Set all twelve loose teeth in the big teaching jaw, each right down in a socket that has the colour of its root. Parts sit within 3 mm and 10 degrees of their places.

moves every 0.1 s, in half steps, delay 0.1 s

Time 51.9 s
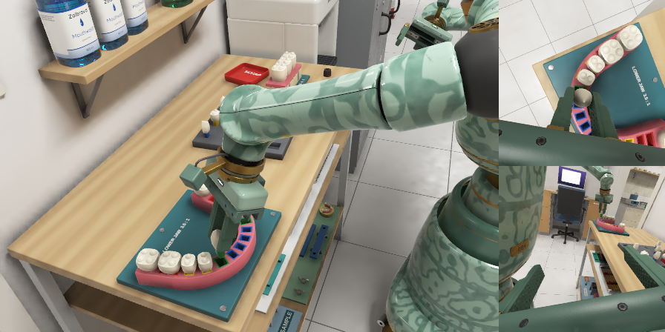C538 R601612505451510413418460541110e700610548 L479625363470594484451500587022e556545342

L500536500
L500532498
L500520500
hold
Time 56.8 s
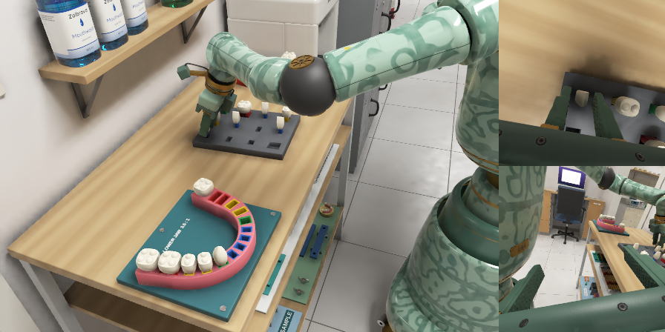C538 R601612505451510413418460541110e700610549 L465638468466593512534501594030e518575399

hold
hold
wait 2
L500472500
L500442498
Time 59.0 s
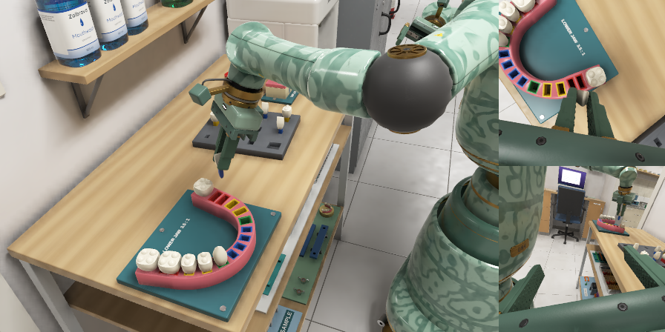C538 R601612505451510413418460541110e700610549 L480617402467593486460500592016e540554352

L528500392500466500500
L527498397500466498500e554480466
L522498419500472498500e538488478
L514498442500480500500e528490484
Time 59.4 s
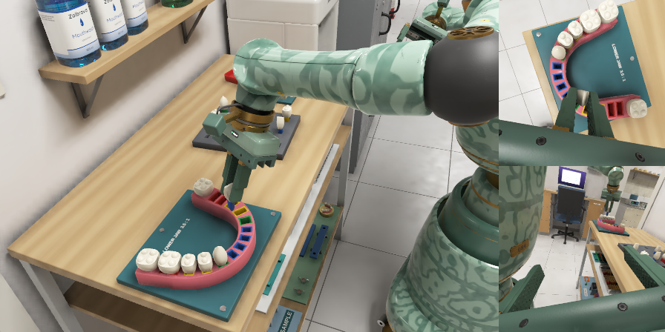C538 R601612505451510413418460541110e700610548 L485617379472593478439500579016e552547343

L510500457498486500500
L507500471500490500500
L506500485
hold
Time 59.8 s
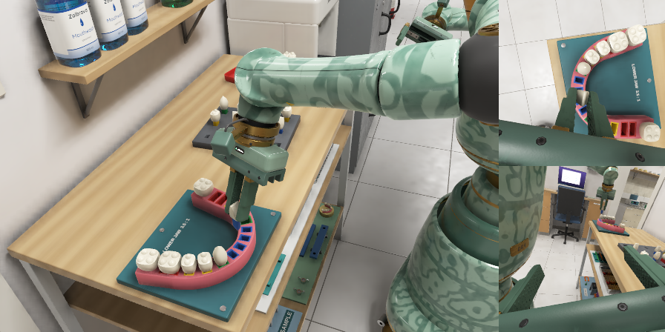C538 R601612505451510413418460541110e700610548 L487617370475593475430500571016e557545341

hold
hold
L490520489
L481540483
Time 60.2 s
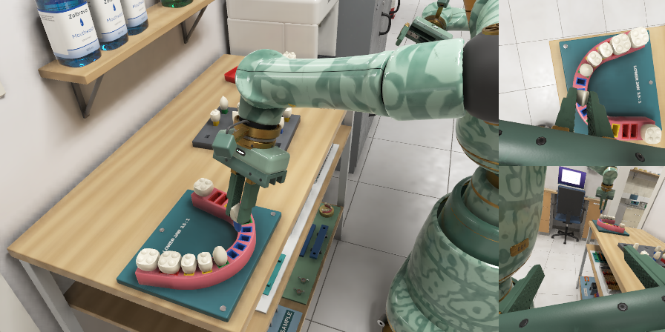C538 R601612505451510413418460541110e700610548 L487617369475593475430500571016e557545341

L481548483
L490544491498500501500
L497538497
L500538500
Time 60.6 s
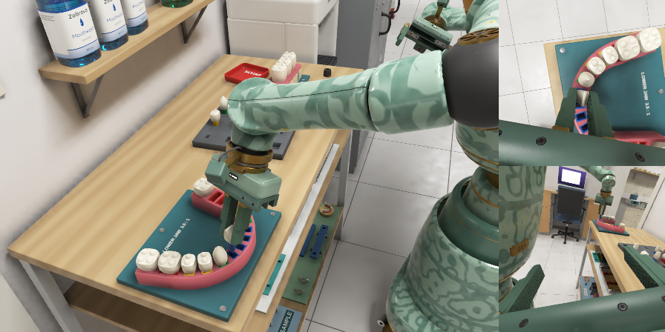C538 R601612505451510413418460541110e700610548 L484627366475593474430501571016e554547342

L500536500
L500534500
L500520500
hold
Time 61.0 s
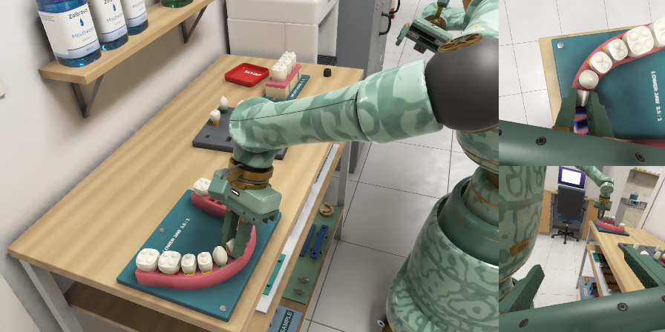C538 R601612505451510413418460541110e700610548 L484634366474593474430501571016e552549344

hold
hold
L500502500502500499510
hold
hold
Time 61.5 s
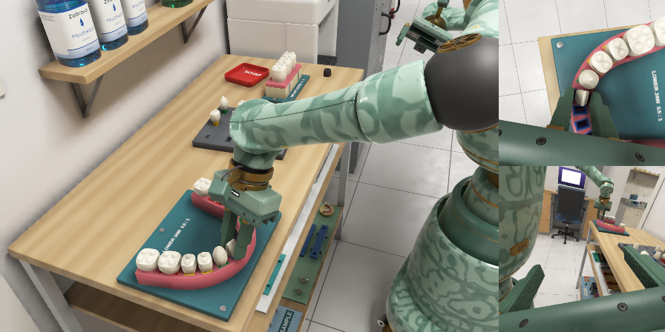C538 R601612505451510413418460541110e700610548 L484634366474593475430500571025e551549344

hold
L502486499
L502462499
L503438511500504500500
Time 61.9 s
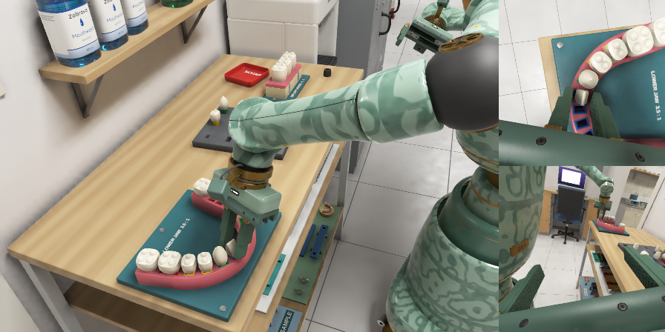C538 R601612505451510413418460541110e700610548 L484633366475593475430500571026e552549344

L510428533500510500500e516492492
L516444560500518500500
L523476586498528500500
L527500601499532498503
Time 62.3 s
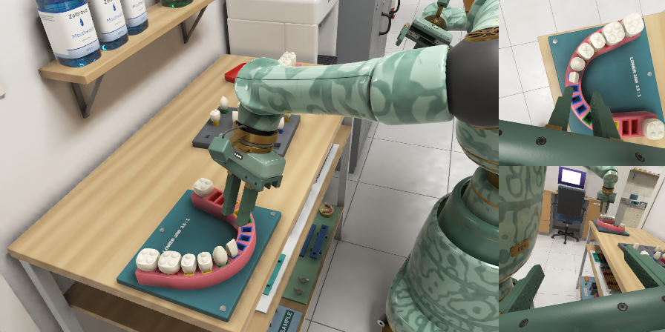C538 R601612505451510413418460541110e700610548 L487620375472593477437500577026e555547342

L528508606500534498500
L530508606500534498500
L532508606500534498500
L530508606500534498500
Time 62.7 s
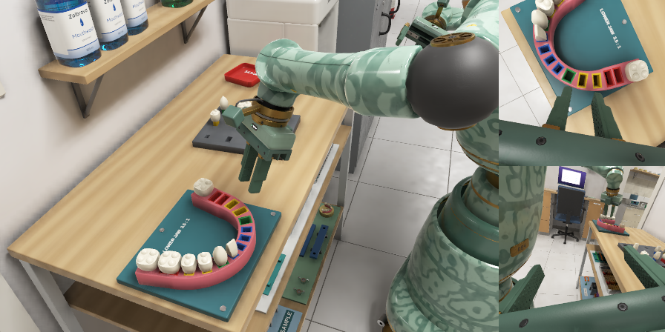C538 R601612505451510413418460541110e700610548 L493622397469594484458501591029e548549346

L528508606500534498500
L529506608502534499500
L530508606502534499500
L530508604500534498500
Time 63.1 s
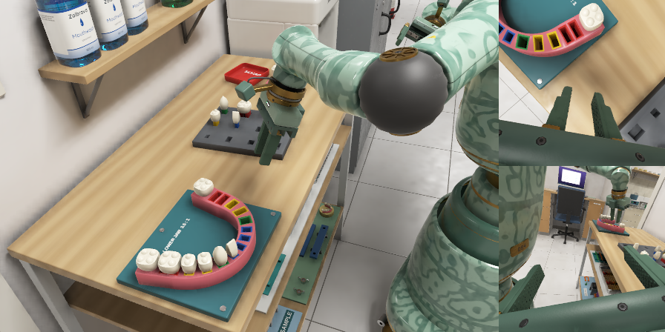C538 R601612505451510413418460541110e700610548 L499623419467594492481501598029e539555354

L530508606500534498500e450534564
L530506606500534498500
L530506606500534498500
L531508602500534498503
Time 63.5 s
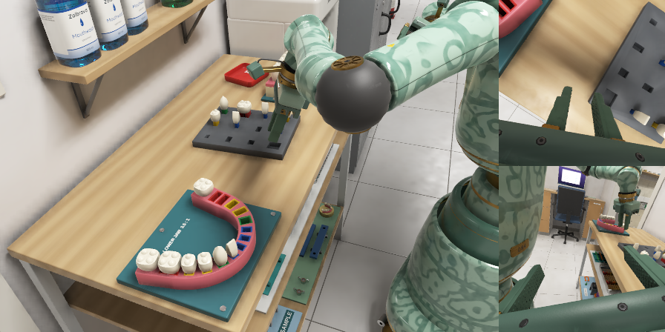C538 R601612505451510413418460541110e700610549 L505625441467594501506501600029e528563367

L531508602502534499500
L528506587502528500500
L521504565500520500500
L514502543500514498500
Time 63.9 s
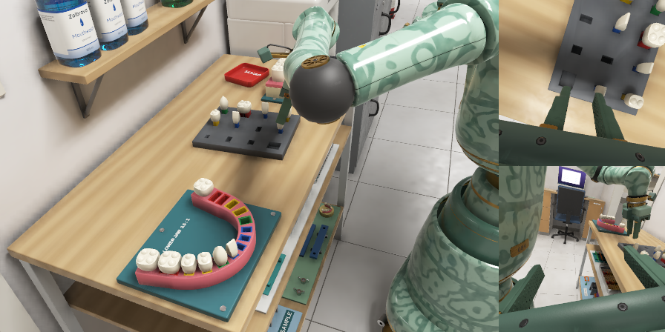C538 R601612506451510413418460541110e700610549 L512627460468595508527501596032e521569383

L509500531502510499500
L505500520502506500500
L504500509
L501498502500502500500
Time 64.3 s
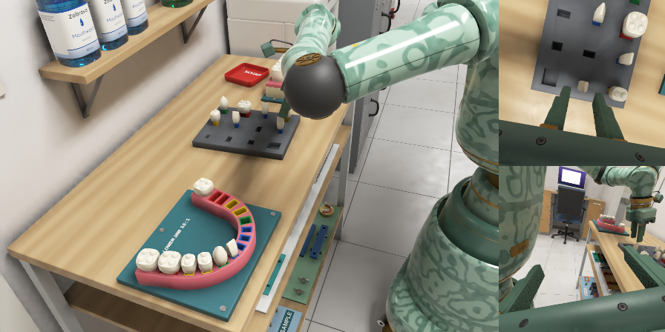C538 R601612505451510413418460541110e700610549 L513627466469595510533501594032e519570389

hold
hold
L491520504
L482542506
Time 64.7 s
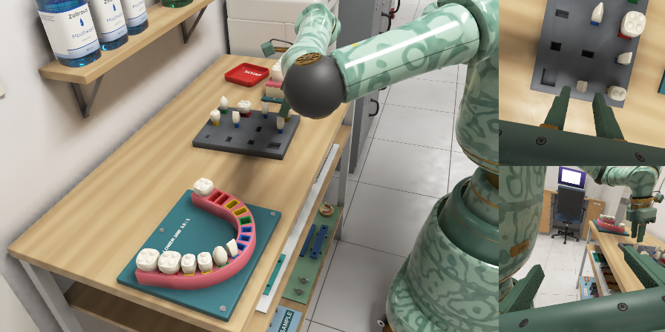C538 R601612505451510413418460541110e700610549 L513627467470595510534501594032e519570389

L485550504
L494544501502500500497
L500528500
L502512500
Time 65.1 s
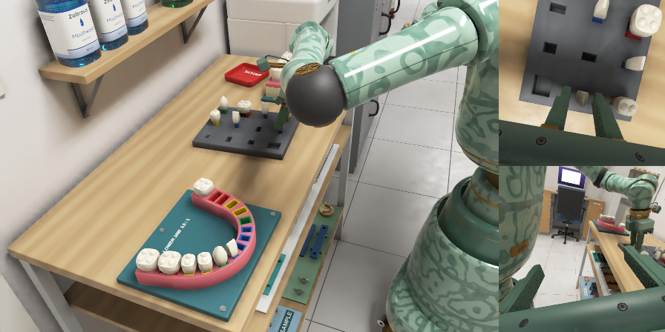C538 R601612505451510413418460541110e700610549 L510637467470595511534500594029e520575390

hold
hold
L500498498500500500471
hold
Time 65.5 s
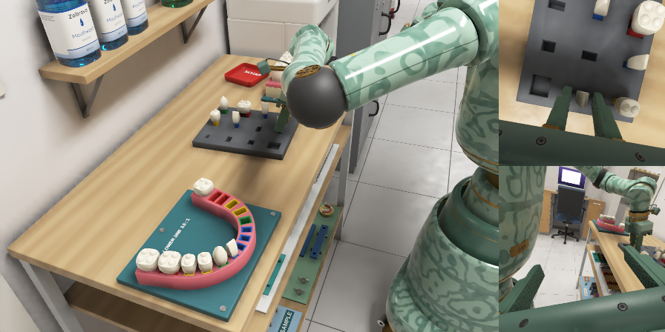C538 R601612505451510413418460541110e700610549 L511638468470595511534500594017e520575390

hold
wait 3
L500472500
L500440498
L500412490500496500500
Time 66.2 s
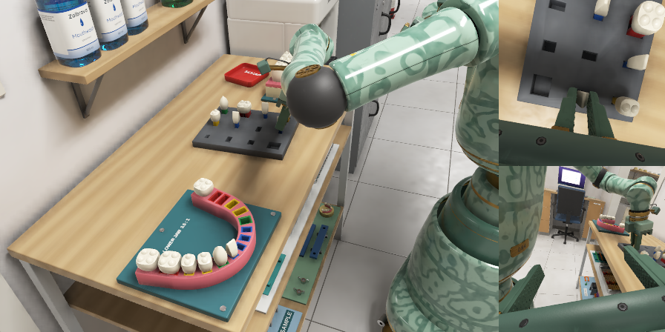C538 R601612505451510413418460541110e700610549 L510636468470595511534500594016e520575389

L495404476500490500500
L490428448498478500500
L482458422498468500500
L479484408500462500500
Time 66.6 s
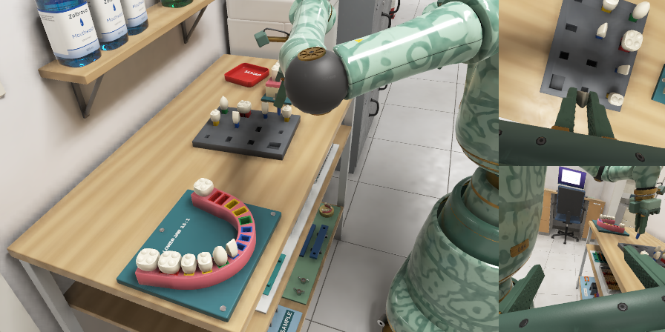C538 R601612506451510413418460541110e700610549 L509619462469595509526500596016e520566385

L478494404500460500500
L479500407500462500500
L479500407500462500500
L481500407500462500500
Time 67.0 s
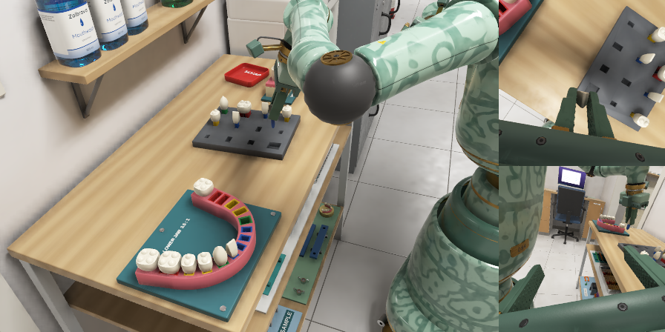C538 R601612505451510413418460541110e700610549 L505617443468595500499500600016e526563370

L480500405498460500500
L479498407498460500500
L481498409500462500500
L481500407500462500500
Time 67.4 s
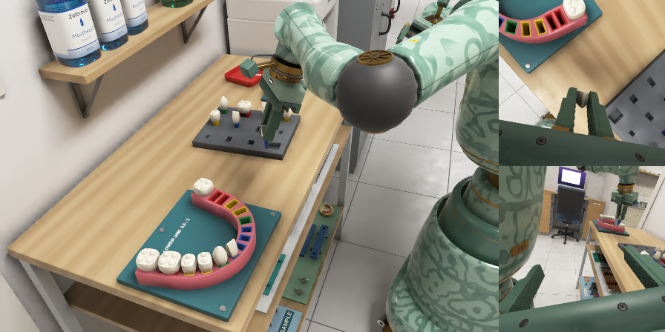C538 R601612505451510413418460541110e700610549 L500617424469595491471500596016e534558358

L481500407500462500500
L481498407500460500500
L483498409500462500500
L483498409500462500500e535486474
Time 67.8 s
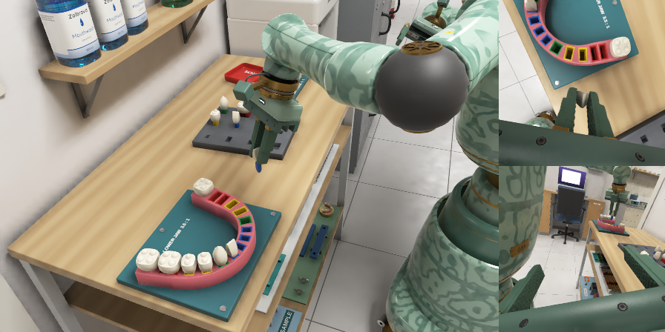C538 R601612505451510413418460541110e700610549 L496617405473595483446499584016e543552350

L481498409500462500500e532492477
L483500409500462500500
L485500416498466500500
L489498436498472500500
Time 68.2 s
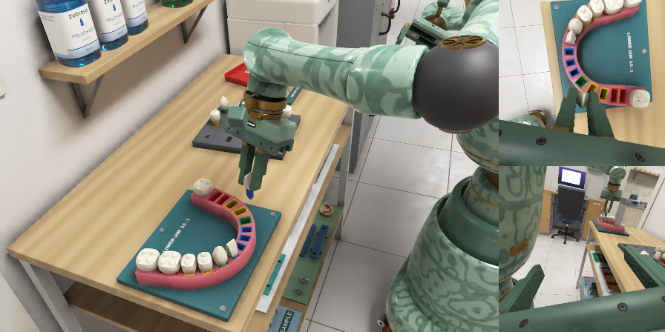C538 R601612505451510413418460541110e700610548 L492617386479595477425499566016e550549344

L490498456500480500500
L494498472500488500500
L497498479500492502500
L499498487
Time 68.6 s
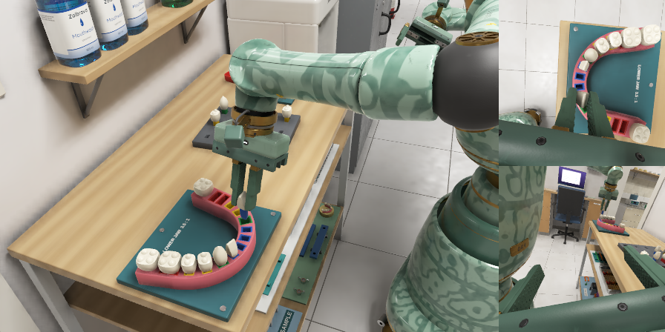C538 R601612505451510413418460541110e700610548 L490617375483595473415500553016e553548343

L499500494500498500500
hold
hold
L494520490
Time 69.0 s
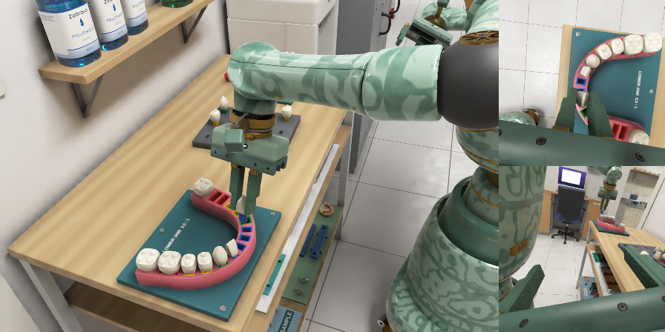C538 R601612505451510413418460541110e700610548 L490617373483595473414500551016e553548343

L488540483
L487548485
L494544492
L499540496
